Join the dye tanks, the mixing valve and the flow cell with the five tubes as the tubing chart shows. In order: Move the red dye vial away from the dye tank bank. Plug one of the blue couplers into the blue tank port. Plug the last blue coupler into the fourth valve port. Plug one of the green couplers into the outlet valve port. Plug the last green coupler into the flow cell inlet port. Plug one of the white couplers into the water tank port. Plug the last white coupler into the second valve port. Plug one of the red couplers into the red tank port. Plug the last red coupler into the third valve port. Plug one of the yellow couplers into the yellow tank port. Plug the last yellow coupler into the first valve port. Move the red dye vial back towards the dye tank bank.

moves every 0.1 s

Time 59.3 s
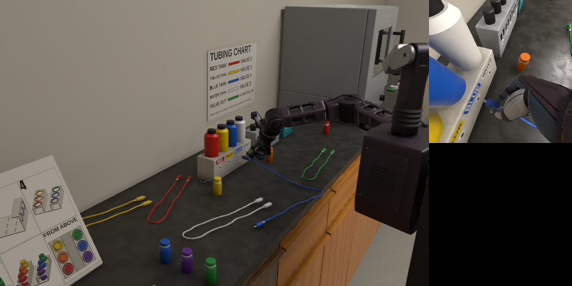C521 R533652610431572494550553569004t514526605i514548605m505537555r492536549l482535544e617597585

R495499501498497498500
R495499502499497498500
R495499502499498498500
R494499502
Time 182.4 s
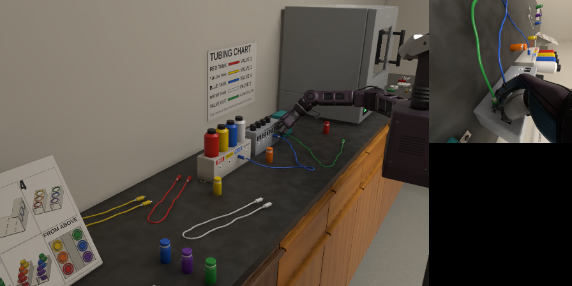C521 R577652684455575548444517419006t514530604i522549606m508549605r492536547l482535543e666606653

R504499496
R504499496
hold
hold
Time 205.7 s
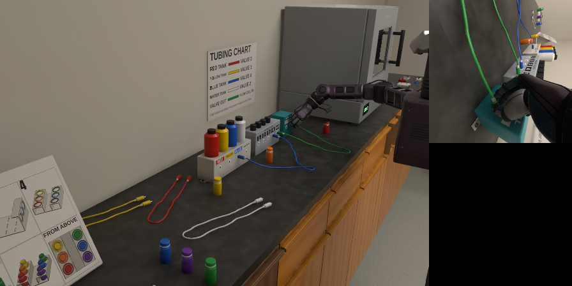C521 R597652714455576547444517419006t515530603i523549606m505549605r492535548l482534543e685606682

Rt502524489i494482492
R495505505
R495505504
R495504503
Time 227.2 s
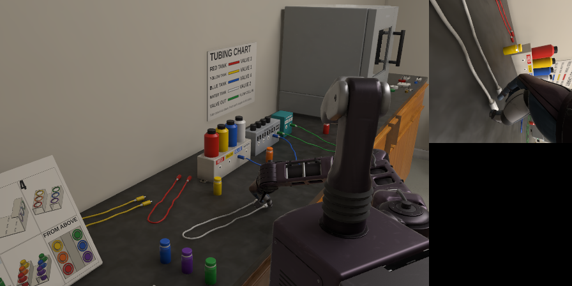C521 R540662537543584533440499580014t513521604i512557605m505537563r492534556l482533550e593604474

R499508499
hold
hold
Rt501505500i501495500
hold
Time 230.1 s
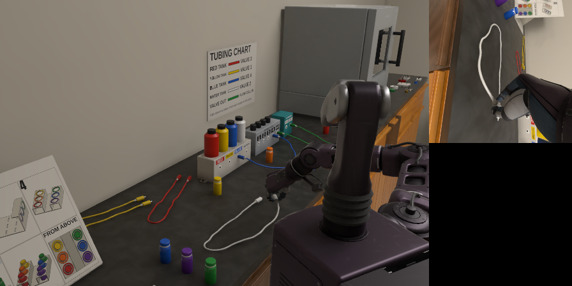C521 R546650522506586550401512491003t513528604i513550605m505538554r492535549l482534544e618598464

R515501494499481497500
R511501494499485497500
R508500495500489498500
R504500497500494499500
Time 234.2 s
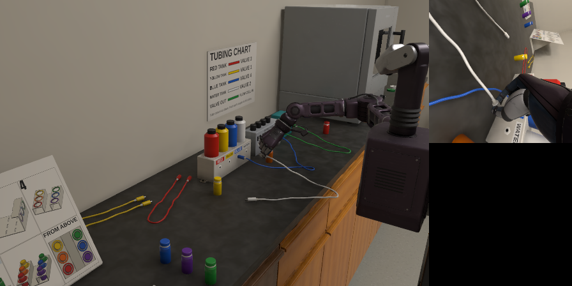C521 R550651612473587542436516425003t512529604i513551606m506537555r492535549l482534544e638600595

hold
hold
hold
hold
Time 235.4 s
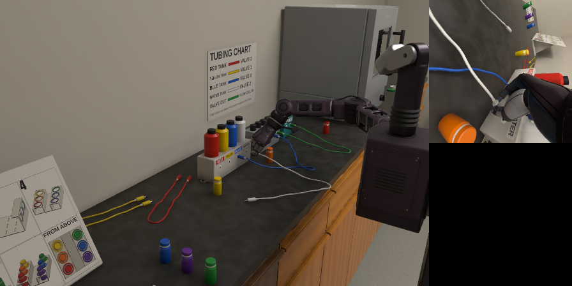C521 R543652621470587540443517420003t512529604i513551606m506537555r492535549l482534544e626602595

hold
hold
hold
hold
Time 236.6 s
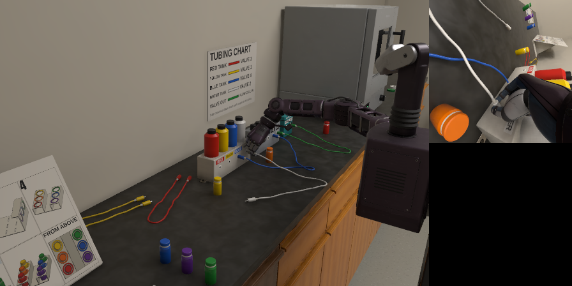C521 R539652624472589537447517417003t513529604i514550606m506537555r492535549l482534544e617603594

hold
hold
Rt500508497i501492497m500501499
Rt500510497i501490497r500501499l500501499
Rt499511496i501489496m500501498
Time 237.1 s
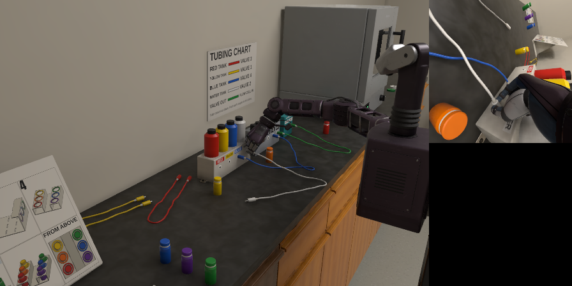C521 R539652624472589537447517417003t514529604i514550605m506538554r492536548l482534544e616603594

Rt500505498i501494498m500500499r500500499
Rt500499500i501500500m500499501r500499501l500499501
Rt500497500i500502500l500499501
Rt500496500i500504500
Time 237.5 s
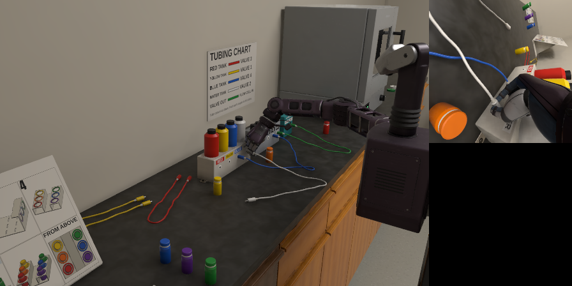C521 R538652625472589537447517417005t514527604i514552606m506537554r492535549l482534544e616603594

Rt499490500i499510499m500500502r500500502l500500501
R500499499t499492501i499509500r500500503l500500502
Rm500500505l500500503
Rm500500505r499500503
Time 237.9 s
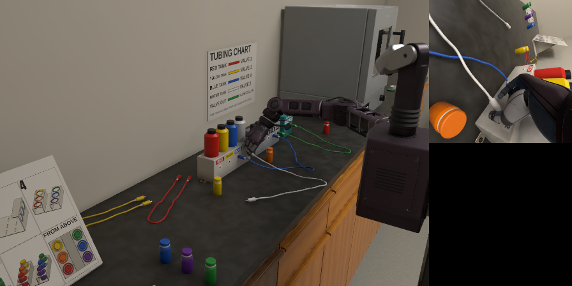C521 R538652625472589537447517417018t513518605i513561605m506537558r492535552l482534546e616603593

Rm500500505l500500502
Rr500500502
Rl500500501
Rm500500501r500500501l500500501
R502495497
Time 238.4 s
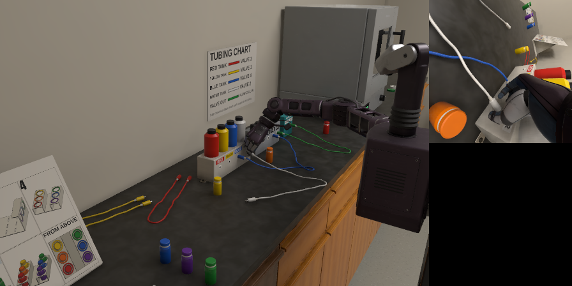C521 R538652625472589537447517417018t513518605i513561605m506537562r492535554l481534548e616603593

R504488496r500499501
R505483495
R505482495
R504486496r500500501
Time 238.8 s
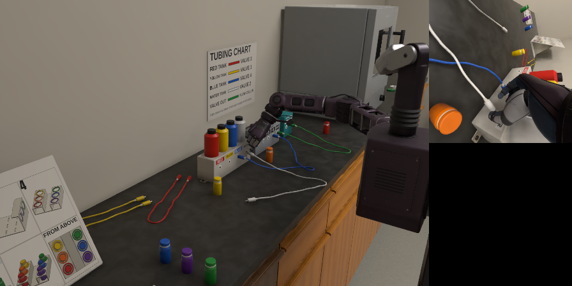C521 R540647624472589537447517417018t513518605i513561605m506537562r492534555l481534549e618601594

R502492497r500500501l501499501
R501497498
Re500497500
hold
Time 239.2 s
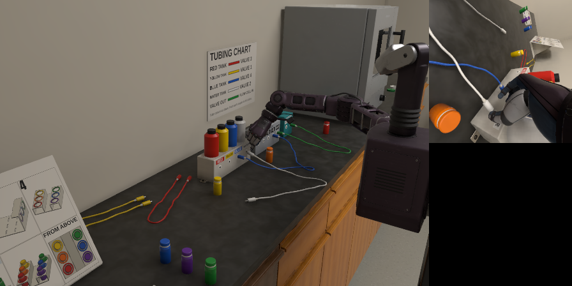C521 R540645623472589537447517417018t513518605i513561605m506537562r492534556l482533550e619600594

hold
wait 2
Rt500497500i500504501m499500504
Rt500488501i502513501m499502517
Rt500478500i504522500m498519535
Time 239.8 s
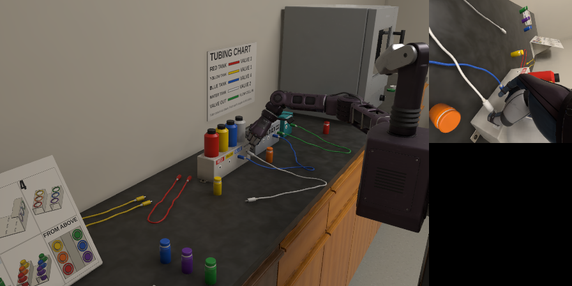C521 R540645623472589537447517417029t513512606i514569607m505537573r492534556l482533550e619599594

Rt500475498i504522498m498546538
Ri505515498m501546525
Rt500490498i504507498m502535508
Ri503503499m502516500
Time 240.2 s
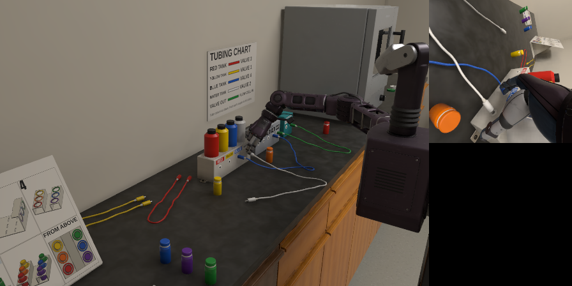C521 R540645623472589537447517417081t513490603i519588605m505585606r492534556l482533550e619599594

hold
hold
R500500499501500501500t500505501i500493501m500494500
R500502499502500503500t500512501i500484501m500488500
R500503499502499504500t500514501i500485501m500488500
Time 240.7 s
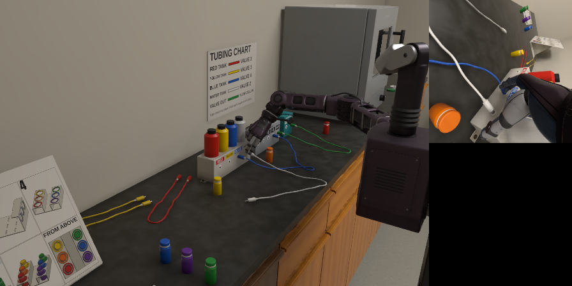C521 R540646623471588538446517417076t513494604i520581605m505583605r492534556l482533550e620599594

R501502499502500504500t500513500i500488500m500488500
R500502498502500503500t500512500i500488500m500488500
R500503498503500503500t500513500i500488500m500488500
R500503498503500503500t500513500i500488500m500488500
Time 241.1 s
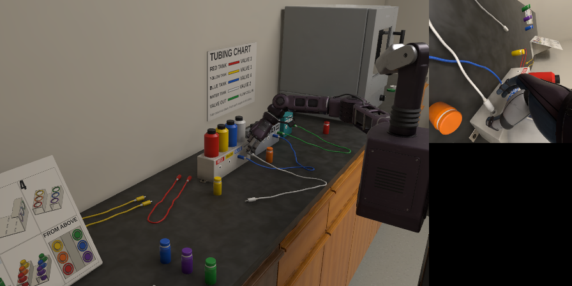C521 R540647623467585540446517418044t513510604i520565605m505568605r492534556l482533550e623601595

R500503499502500504500t500511500i500495500m500490500
R500502499502499504500t500503500i500496500m500495500
R500502499502499504500t500503500m500496500
R500502498502500503500t500503499i500497499m500498499
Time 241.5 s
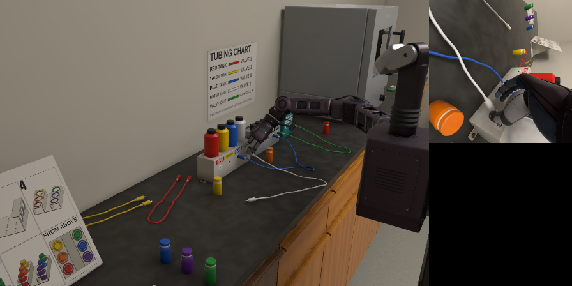C521 R540648624462582542446517418028t513519605i520558605m505559605r492534556l482533550e625602595

R500503498502500503500t501513497i499492498m500493498r500500498l500500499
R500503498503500503500t500504499i500498499m500498499r500500499l500499500
R500503499503500503500t501510498i499496500m500495499r500500498l500500499
R500503499502500504500t499494501i500505501m500503501r500500501l500500501
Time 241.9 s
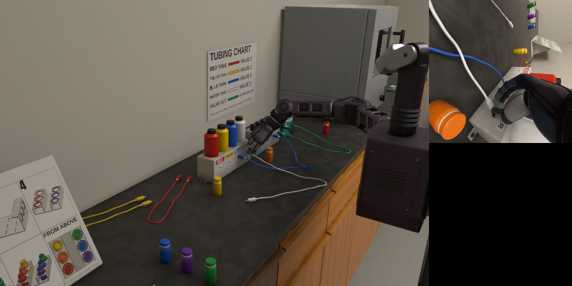C521 R539649624459579545445518419015t513527603i520554604m505555604r492534555l482533549e627603595

R500503499502500504500t499494502
R500504499502500503500
R499505499502500503500
R498508500
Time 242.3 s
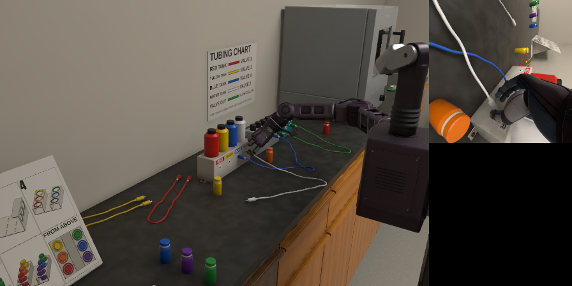C521 R539651624455576547444517419024t512521605i519558605m505557605r492534556l482533550e629605595

R498509500501500501500
R498506500
hold
R500500498
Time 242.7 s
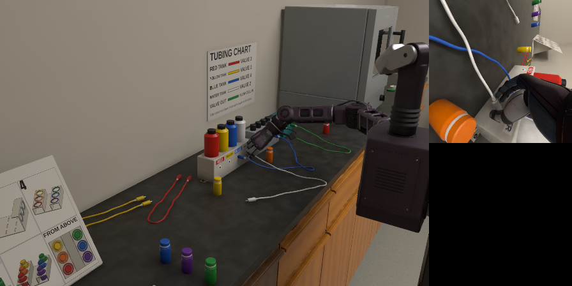C521 R538654624455575548444517419024t512521605i519558605m505557605r492534556l482533550e628606595

hold
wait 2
Rt500507499i500496500m500496500
hold
Rt500506500i500496500m500496500
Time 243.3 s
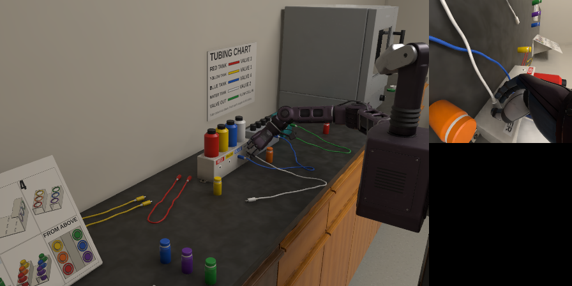C521 R538654624455575548444517419016t512526604i519555605m505554605r492534556l482533550e628606595

Rt500504500i500496500m500495500
Rt500503500i500496500
Rt500504500i500496500m500495500
Rt500499500i500501500m500495500
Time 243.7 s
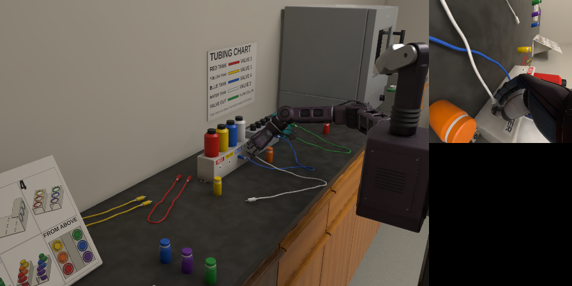C521 R538654624455575548444517419010t512528605i520552606m505550605r492534556l482533550e628606595

Rt500501500i500499500m500499500
R500498499t501512496i499494498m500496498r500500499l500500499
R501496500t503524490i499489496m499492495r500500497l501500498
R501494500t504530485i498486494m499487492
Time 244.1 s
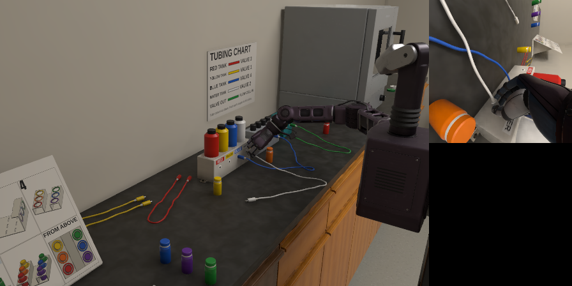C521 R539653625455575548444517419007t512531604i520551605m505549605r492534554l482533549e628606595

R501495499t504527486i498486494l501500498
Rt504526487i497485494m500486492r500500498l500500498
R500498499t505525488r500500498
Rm498485492r500500498l500500498
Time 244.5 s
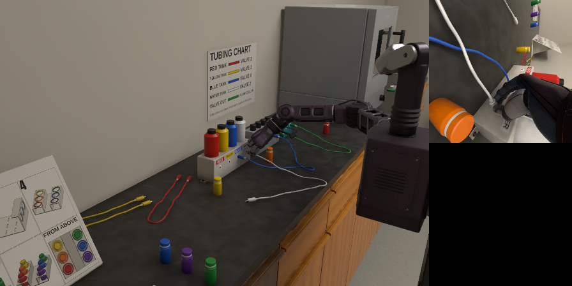C521 R539652625455575548444517419000t513539601i519545603m507545603r492534551l482533547e629606595

hold
Rm498491496r500500498l501501498
Rt503516491i499491496r500500498
R500499498t500493505i501500502m502503504r500500505l500500505
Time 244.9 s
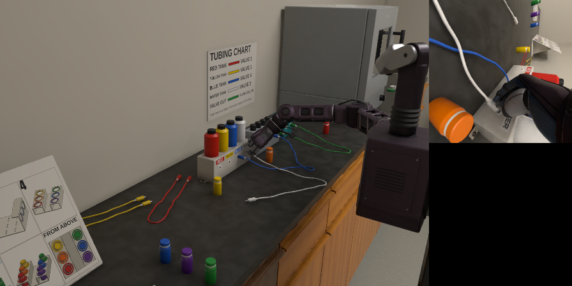C521 R539652625455575548444517419000t515542600i520546604m506541602r492534550l483534545e628606595

R498500500m500501504
R494501502t498495504i500497501
R492501504t498498501i499495500m500501501
R492501505t499505498i499494498m500497499r500500499l500500499
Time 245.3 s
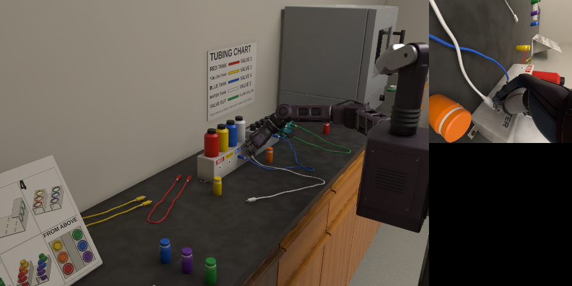C521 R537653626455576548444517419000t514538604i521546607m505541605r492534555l482533550e626606595

R493501504
R494502504t499507498i498494498r500500498l500500498
R494503503t499506498
R495503501e495498500
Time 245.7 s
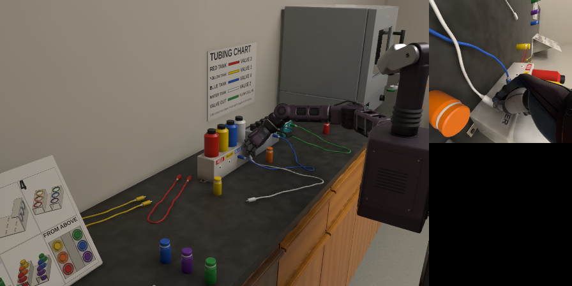C521 R536653627455576548444517419000t514539604i520545606m505539604r492534553l482533548e623607595

Rr500501499
R495503502
R496503502
R496502503l500500499
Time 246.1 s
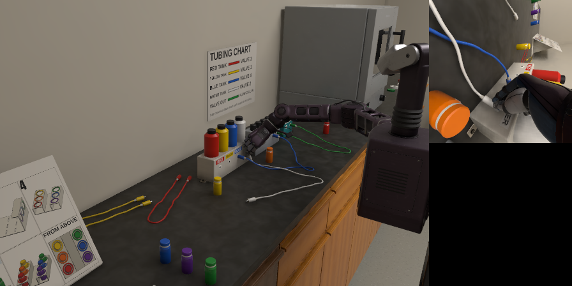C521 R536653627455575548444517419000t514539604i520545606m505538604r492535553l482533548e623606595

hold
R496502502
R497501500
R500500498
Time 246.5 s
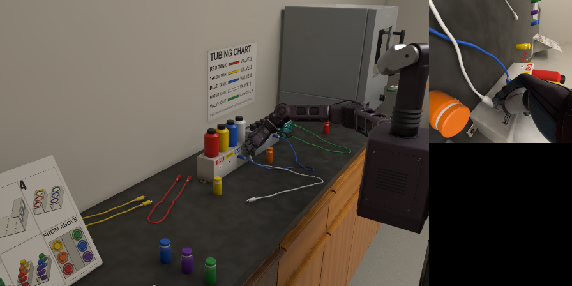C521 R536652627455575548444517419000t514539604i520545606m505539604r492535552l482533547e623606595

R502500496
R504499495
R505499496t499502499i499496498m500501500
R504498497r500500501l501500501
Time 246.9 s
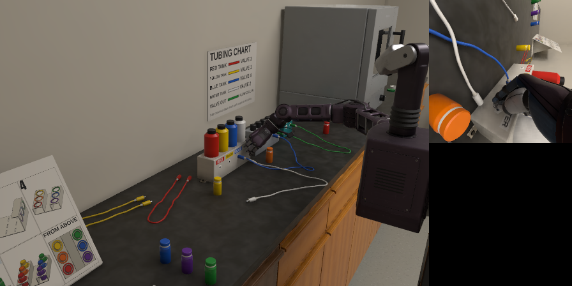C521 R537652626455575548444518419000t514539604i520545606m505539604r492535552l482533547e626605595

R502499497t499504499i499495498
Rt499508497i499493498m500498499
Rt500509496i498493497m499497498r500500499l500500499
Rt499506498i498494498m500498499
Rt499507497i498494497
Rt500511495i498491496m500496498r500500499
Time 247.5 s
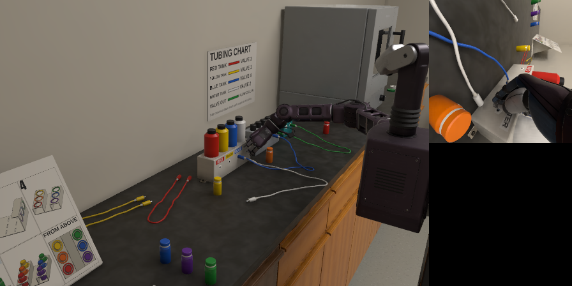C521 R537652625455575548444517419000t514540604i520545606m505539604r492534552l482533547e627605595

Rt500509496i498492497m499497498r500500499l500501499
Rt500512495i498491497m499496498
Rt500514494i497490496m499495497r500500499
Rt501514493r499500498l500500499
Rt501512494i497491496
Rt501513494i498490496
Rt502517492i497488495m500494496r500501499
Rt502519491i497487495m500493496l500500499
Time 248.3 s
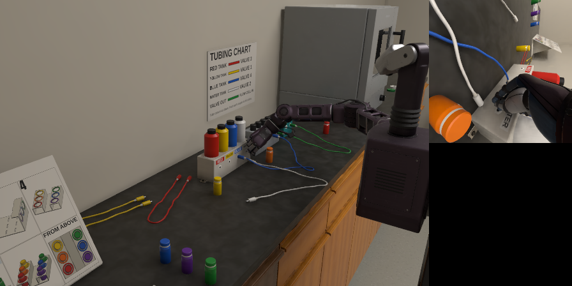C521 R537652625455575548444517419000t513543603i520544606m503538603r491535550l482534545e627605595

Ri496488495m500493496r500501499
Rt503517490i496488494l500501499
Rt502508495i497493496m500498499r500500499
Rt502507496i498493497m500499500l501500500
Rt502509495i498492497m500499499
